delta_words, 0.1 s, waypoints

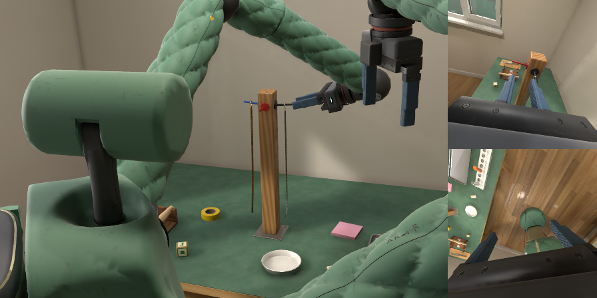R 251 315 930, 0 100 0, 28 0 -96, 110. L 177 501 1558, -89 29 36, 37 0 93, 30. Camera 944, -2 37 93, 100 6 0

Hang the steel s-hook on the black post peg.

R left 1 near 2 tipaway 0 L left 8 up 10 near 26 tipaway 0
